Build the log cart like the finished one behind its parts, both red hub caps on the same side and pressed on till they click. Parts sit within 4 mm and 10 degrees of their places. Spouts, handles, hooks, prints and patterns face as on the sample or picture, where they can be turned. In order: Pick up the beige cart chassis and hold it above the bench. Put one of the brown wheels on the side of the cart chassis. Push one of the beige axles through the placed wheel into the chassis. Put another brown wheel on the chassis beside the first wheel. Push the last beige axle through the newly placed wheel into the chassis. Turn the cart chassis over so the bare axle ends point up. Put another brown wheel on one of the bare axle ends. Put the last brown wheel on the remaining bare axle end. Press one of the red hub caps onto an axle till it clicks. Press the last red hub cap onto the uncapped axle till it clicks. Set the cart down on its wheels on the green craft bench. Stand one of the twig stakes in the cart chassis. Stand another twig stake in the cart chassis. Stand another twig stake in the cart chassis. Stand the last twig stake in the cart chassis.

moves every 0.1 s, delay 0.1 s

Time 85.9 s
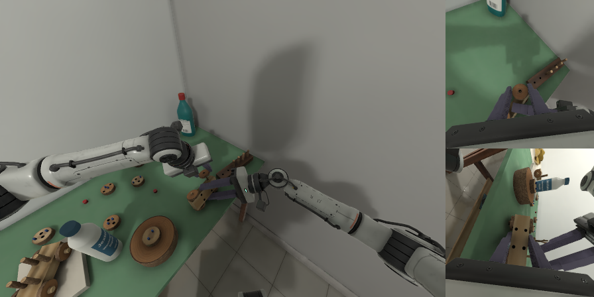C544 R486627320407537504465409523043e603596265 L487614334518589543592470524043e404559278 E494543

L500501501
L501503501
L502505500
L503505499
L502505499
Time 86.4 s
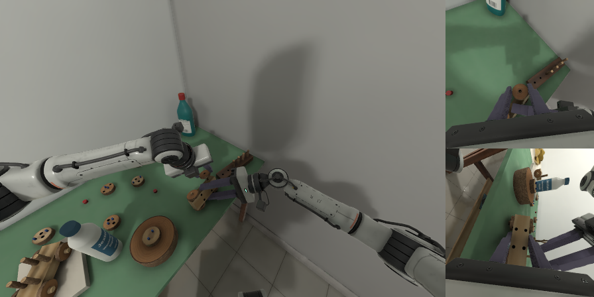C544 R486627320407537504465409523043e603596265 L487616335518589543592470524043e405560278 E494543

L502505499
L502505499
L502505498
L502505498
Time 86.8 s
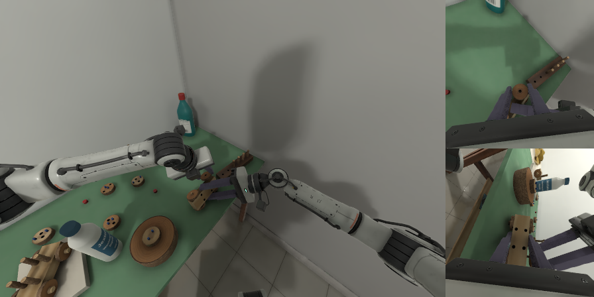C544 R486627320407537504465409523043e603596265 L488618334518589543592470524043e406561279 E494543

L502505499
L502505499
L502505499
L502504499
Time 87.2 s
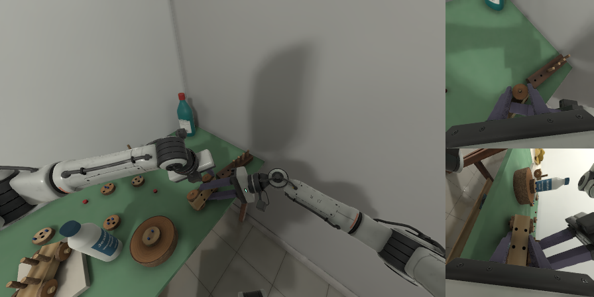C544 R486627320407537504465409523043e603596265 L489620333518589543592470524043e406562279 E494543

hold
R500501500
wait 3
L500501500500500500515
L499500501
L498497501
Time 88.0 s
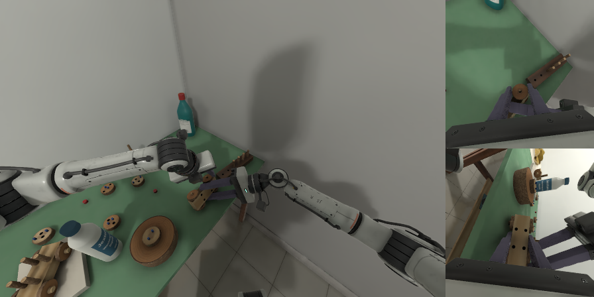C544 R486627320407537505465409523043e603596265 L489621333518589543593470523043e407562279 E494543

L494493502500500501500
L485488502500501502500
L475486501499503503496
L463491499498505506500
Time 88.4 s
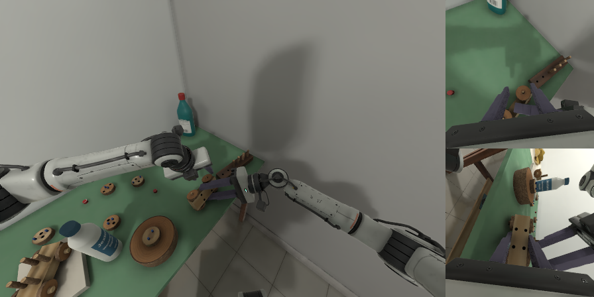C544 R486627320407537504465409523043e603596265 L484617334516589543593472522058e404560278 E494543

L453496496498506508479
L447501493498507509500
L445506492498507509494
L445509492498507509500
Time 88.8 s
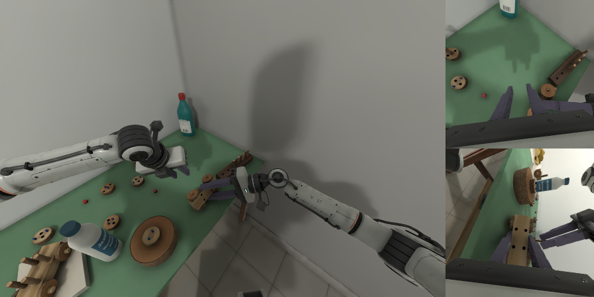C544 R486627320407537504465409523043e603596265 L463616332510592539598484514031e393555270 E494543

L447511492498507509500e476491474
L455513493499506508500
L464513495499505507500
L477511496499503505500
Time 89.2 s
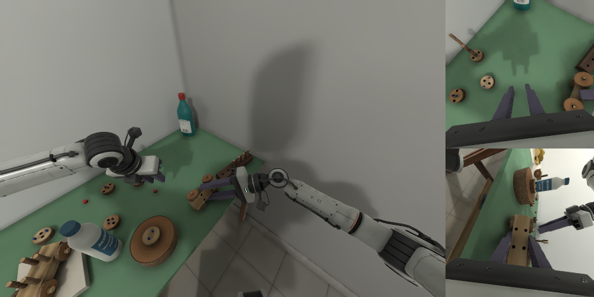C544 R486627320407537504465409523043e603596265 L442621328502593537600497504031e382552259 E494543

L488508498499501503500
L495504500
L498501501500500500500
hold
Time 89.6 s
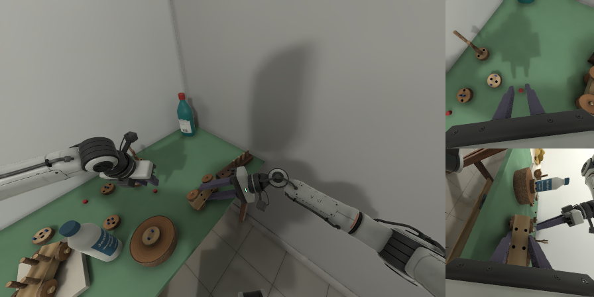C544 R486627320407537504465409523043e603596265 L437623328499593536600500502031e380552256 E494543

hold
Re498496498 L501504500e501498501
L501508500
L501514499
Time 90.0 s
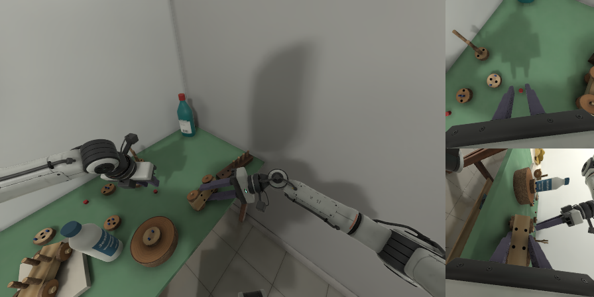C544 R486629320407537504465409523043e603597264 L437626328499593536600500502031e380553256 E494543

L501519499
L500519500
L500517500
L500511500
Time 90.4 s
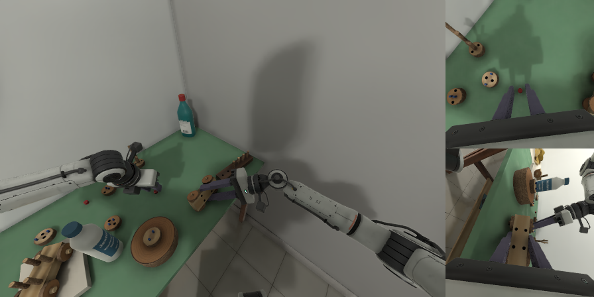C544 R486629320407537504465409523043e602597264 L437634328499593536600500502031e381556256 E494543

L500506500
L500503500
hold
hold
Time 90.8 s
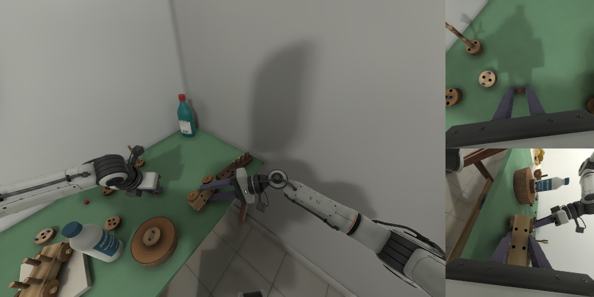C544 R486629320407537504465409523043e602597264 L437636328499593536600500502031e381558256 E494543

hold
L500500500500500500469
hold
hold
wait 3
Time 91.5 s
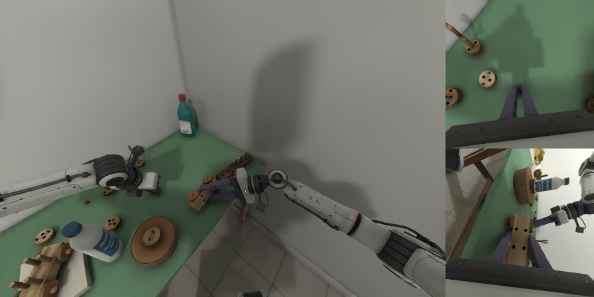C544 R486629320407537504465409523043e602597264 L437636327499593536600500502013e381558256 E494543

L500498500
L500495500
L502490500499500499500
L507484499498501498500
L516478496497501495500
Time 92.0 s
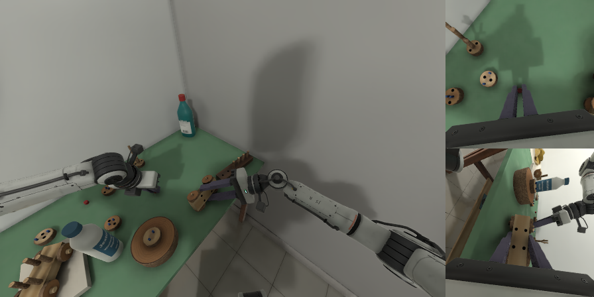C544 R486629320407537504465409523043e602597264 L437634327500594535600499502013e381557256 E494543

L525473493495501492500
L534473491494502490500
L542475490493503488500
L546480488492503487500
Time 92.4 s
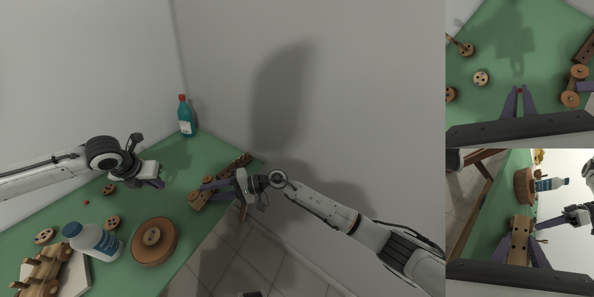C544 R486629320407537504465409523043e602597264 L448623325511595529599489500013e382554258 E494543

L548486487492502487500
L545492488493502488500e512502514
L537498490494502490500
L526502492496501493500
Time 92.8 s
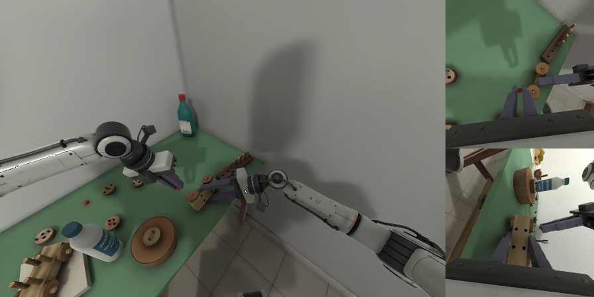C544 R486629320407537504465409523043e602597264 L468616319529594518595470499013e387554264 E494543

L515504495498501496500
L507504497
L502502499
hold
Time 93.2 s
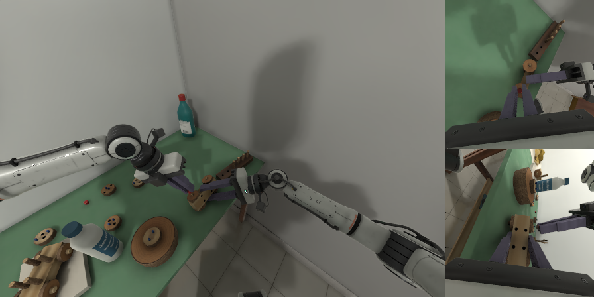C544 R486629320407537504465409523043e602597264 L476617317536592513593464498013e389556266 E494543

hold
L500501501
L501503501
L501504500
L501504499
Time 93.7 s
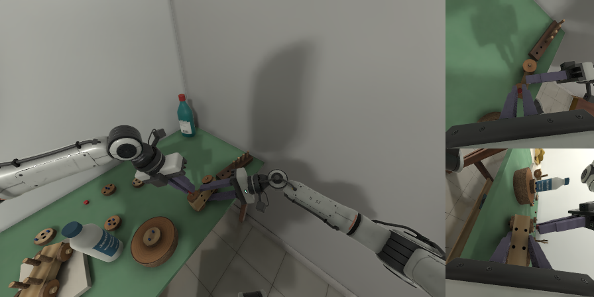C544 R486629320407537504465409523043e602597264 L476618317536592513593464498013e389556267 E494543

L502504499
L502505499
hold
hold
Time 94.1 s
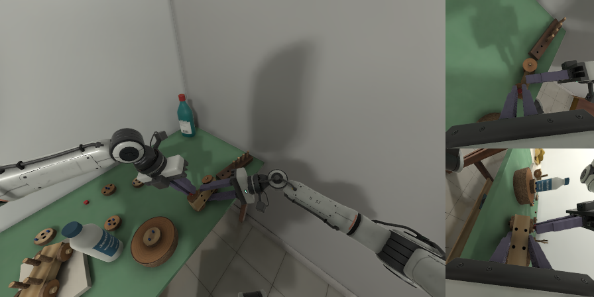C544 R486629320407537504465409523043e602597264 L477620316536592513593464498013e390557267 E494543

hold
L501501500
L501503500
L502505499
L502506499
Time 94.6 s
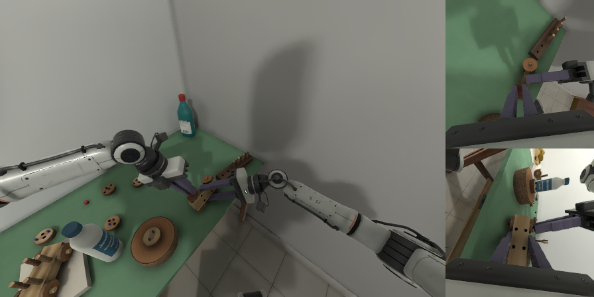C544 R486629320407537504465409523043e602597264 L477620316536592513593464498013e390558267 E494543

L502507498
L503509497
L504511497
L504512497
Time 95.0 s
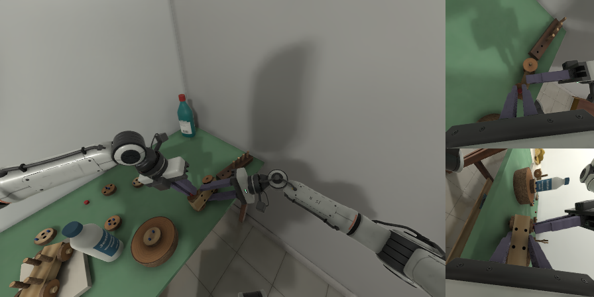C544 R487629320407537505465409523043e602597264 L478621316536592514593464498013e390558267 E494543

hold
L504513496
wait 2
L502507498
L500502500498500500515
L500501500
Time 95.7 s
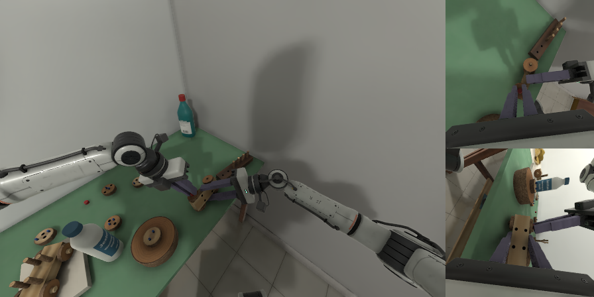C544 R487629320407537504465409523043e602597264 L478621316536592514593464498013e390558267 E494543

hold
hold
hold
hold
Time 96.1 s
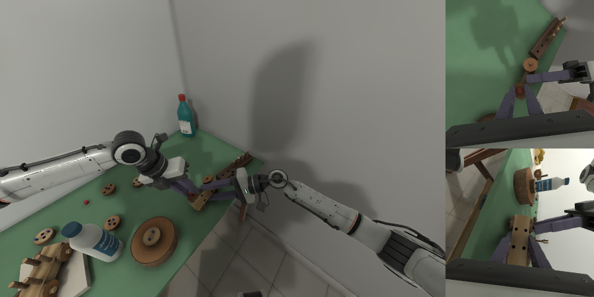C544 R487628320407537504465409523043e602597264 L478621316536592513593464499028e390558267 E494543

L500499501
L498496501
L495492502
L488489503501498501500
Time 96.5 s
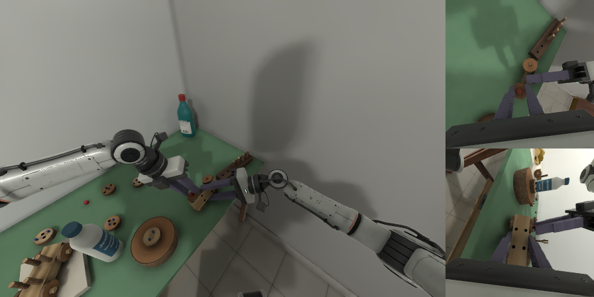C544 R487629320407537504465409523043e602597264 L477620316536592513593464499028e390558267 E494543

L479488504501495503500
L468490504501491505500
L459493503502487506500
L453497502503485508500
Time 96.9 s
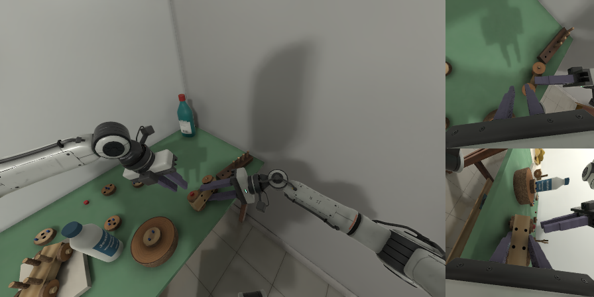C544 R487629320407537504465409523043e602597264 L466615318530594518595469508028e386554263 E494543

L450500501503484508500
L448502500502484508500e484490477
L448502500502484508503
L448503500503484509500
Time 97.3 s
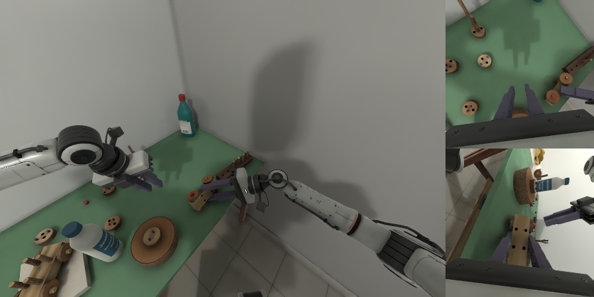C544 R487629320407537504465409523043e602597264 L444615318513595528593479530028e378550253 E494543

L448504499503484509500
L447504499503483509500
L447505499503483509500
L448505499503484508500
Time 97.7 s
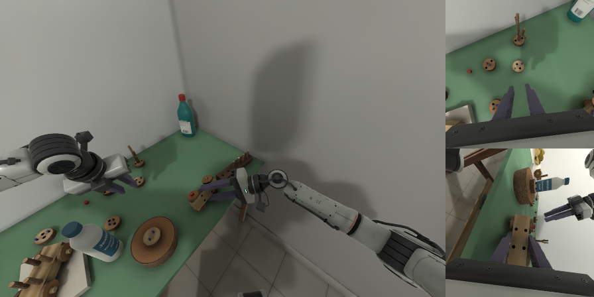C544 R487629320407537504465409523043e602597264 L420616318492594533584489552031e373549243 E494543

L448506498502484508500
L448506498502484509500
L449506498503484509500
L449507498503484508500
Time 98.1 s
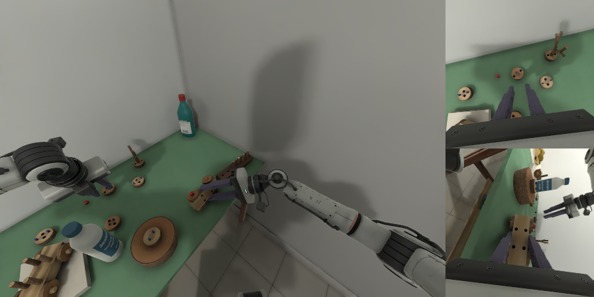C544 R487629320407537504465409523043e602597264 L397619317472591532570496571031e371548236 E494543

L451508497503484508500
L459509498503486507500e500500499
L468509498502489506500e500501500
L480507499501494504500e501500503
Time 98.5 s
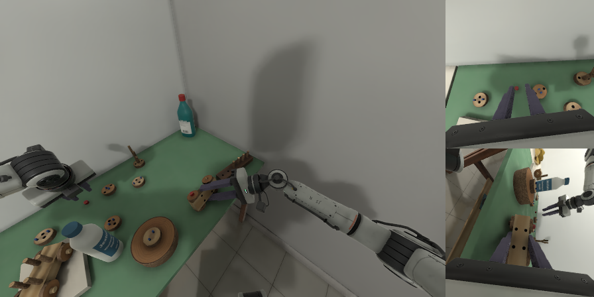C544 R487629320407537504465409523043e602597264 L377622316456585528553499585031e370549234 E494543

L491506499500497502500e501501503
L497503501
hold
hold
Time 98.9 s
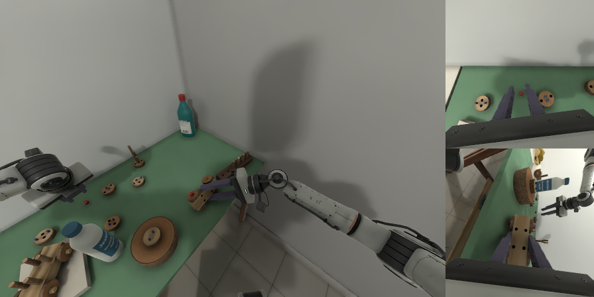C544 R486629320407537504465409523043e602597264 L373624316452584526549500587031e370549234 E494543

hold
L500504500
L500508500
L500514499
L500519500
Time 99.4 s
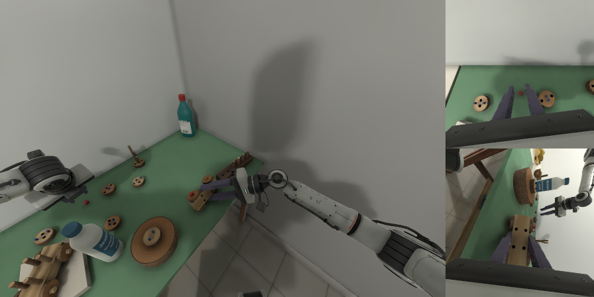C544 R486629320407537504465409523043e602597264 L373627316452584526549500587031e370550235 E494543

L500519501
L500517500
L500511500
L500507500
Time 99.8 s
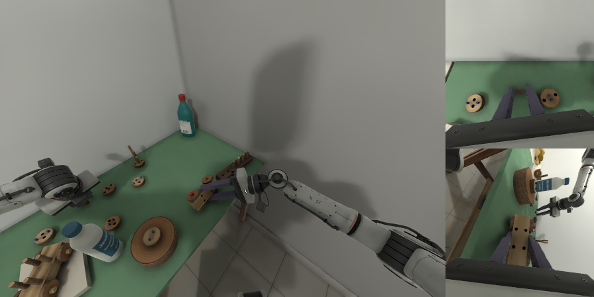C544 R486629320407537504465409523043e602597264 L373635316452584526549500587031e371552236 E494543

hold
hold
hold
L500500500501500500469
hold
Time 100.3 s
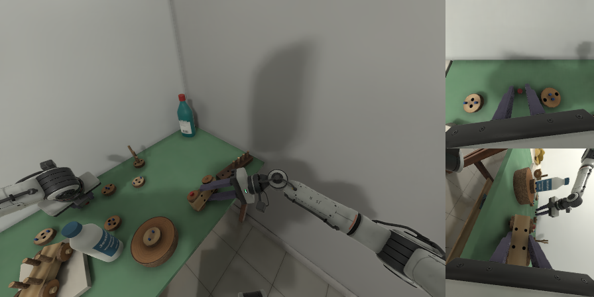C544 R486629320407537504465409523043e602597264 L373636316452584526549500587031e371553236 E494543

hold
hold
hold
hold
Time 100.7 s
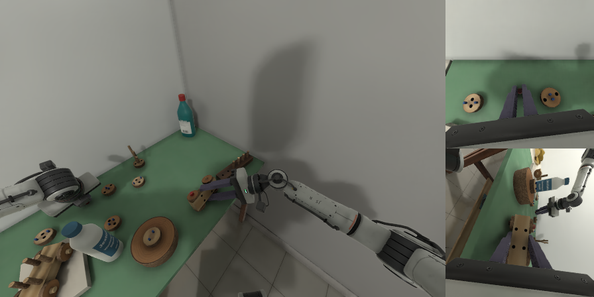C544 R486629320407537504465409523043e602597264 L373636316452584527549500587013e371553236 E494543

L500498500
L500495500
L503491501
L510487502499502499500
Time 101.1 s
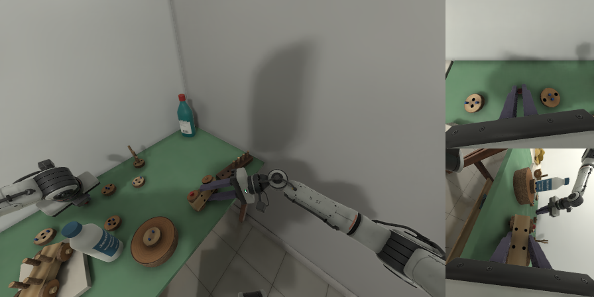C544 R486629320407537504465409523043e602597264 L373634316452584527549500587013e371552236 E494543

L520484504499505497500
L530482506499508496500
L540483508500511495500
L547486509500512494500
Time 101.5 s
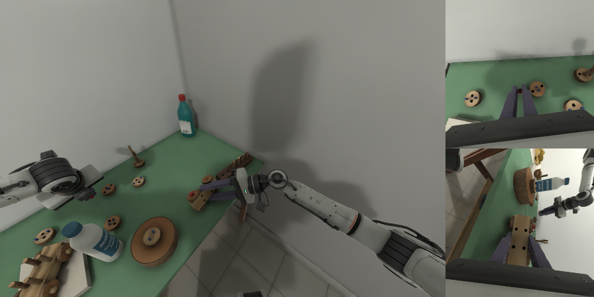C544 R486629320407537504465409523043e602597264 L384627318459586530557498582013e371551236 E494543

L550488511499513494500
L551489510499513494500
L552490510499513494500e507499519
L552491510499513494500e508497521
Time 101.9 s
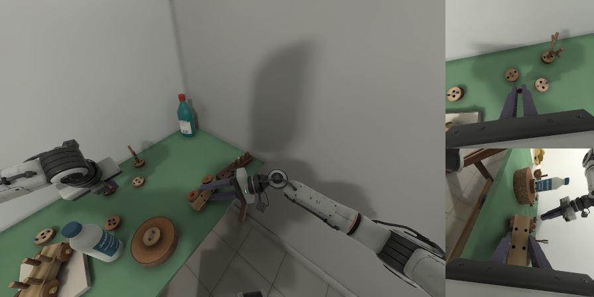C544 R486629320407537504465409523043e602597264 L406621322473589536571493570013e373551242 E494543

L553492510500513494500
L553493509500512494500
L552494509499512493500
L552494510499513493500
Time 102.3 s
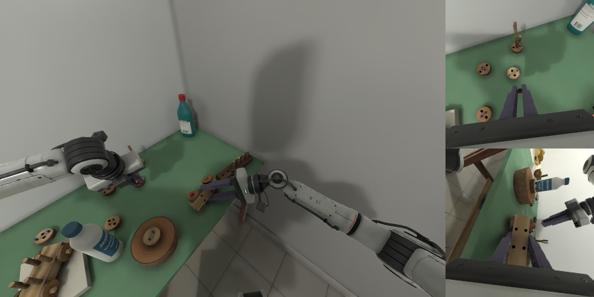C544 R486629320407537504465409523043e602597264 L430618326489591539583487555013e378551252 E494543

L552494509500513494500
L553495509500513494500
L553496509500513493500
L553497508500513493500
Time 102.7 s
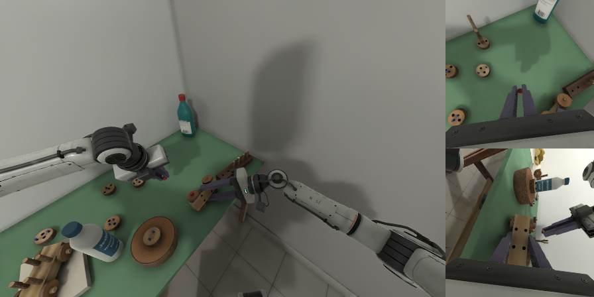C544 R486629320407537504465409523043e602597264 L453615330505592539590479538013e385553263 E494543

L552499507500513494500
L552500507499512494500e523504521
L547501506499511494500e523503519
L539503504500510495500e518505513
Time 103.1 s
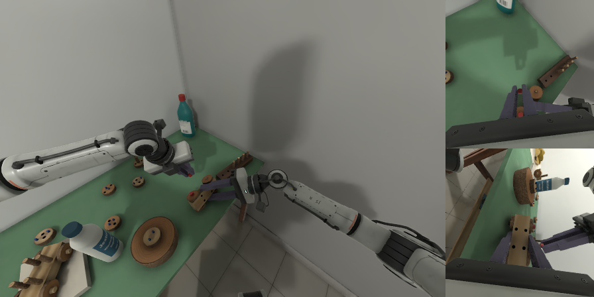C544 R486629320407537504465409523043e602597264 L476615333521591535593471520013e395556272 E494543

L528505502501507496500e513506508
L516505501
L507504500500501499500
hold
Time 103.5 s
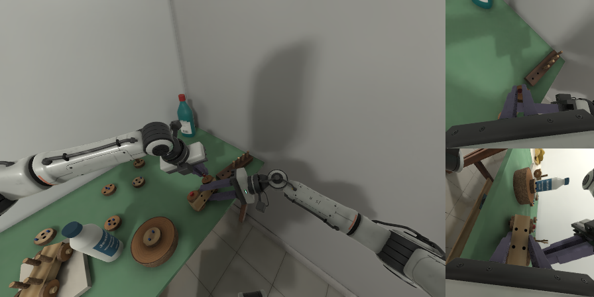C544 R486629320407537504465409523043e602597264 L487617334528590534593467512013e401558277 E494543

hold
hold
L500501500
L501503501
L502504501
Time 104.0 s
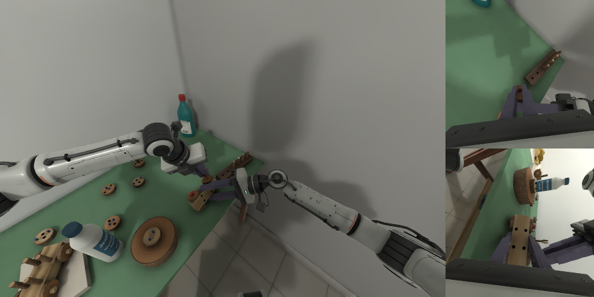C544 R486629320407537504465409523043e602597264 L487617334528590533593466512013e402558277 E494543

L502504500
L501504499
L501504499
L501503500
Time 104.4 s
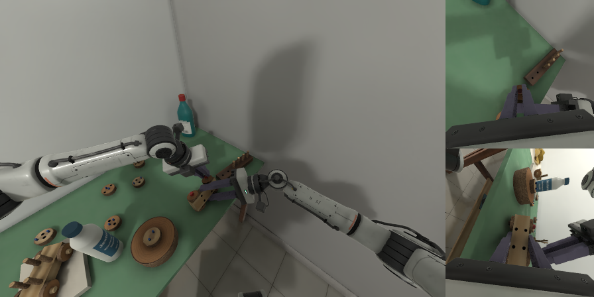C544 R486629320407537504465409523043e602597264 L488619334528590533593466512013e402559277 E494543

hold
L500500500
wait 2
L500501500
L501503500
L502504499
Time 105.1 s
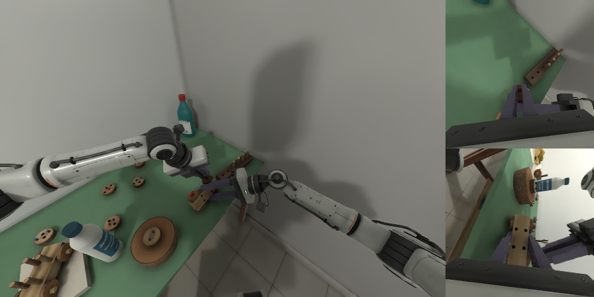C544 R486629320407537504465409523043e602597264 L488620334528590533593466512013e402559277 E494543

L502505499
L502507498
L503508498
L503510497
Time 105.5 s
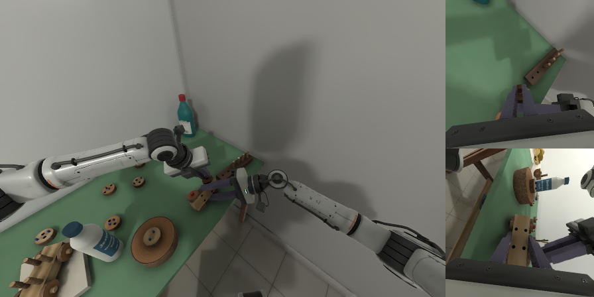C544 R487629320407537505465409524043e602597264 L489620334528590534593466512013e403560277 E494543

L504512497
hold
L503512497
hold
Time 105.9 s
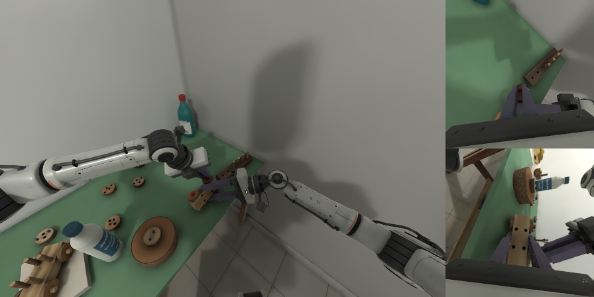C544 R487629320407537505465409524043e602597264 L489621334528589535593466512013e403560277 E494543

L503512497498501501500
hold
hold
L501506498
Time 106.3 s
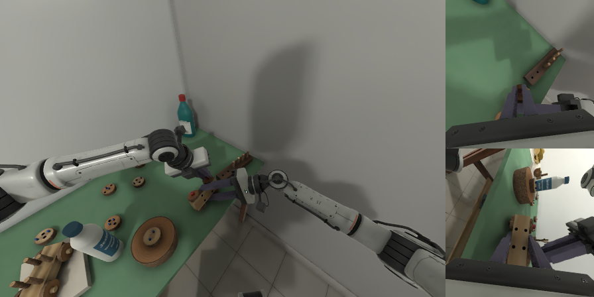C544 R487629320407537505465410524043e603597264 L489621334528590534594467512013e403560278 E494543

R499501499501499500500 L500501499498501500515
L500500500
R499501500 L500500500500500500500
hold
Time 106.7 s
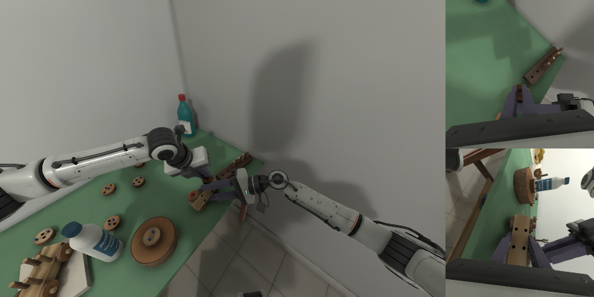C544 R487629320407537505465409523043e603597264 L489620334528590533594467511015e403560277 E494543

hold
L498497501
L495492502
L487486502501502502500
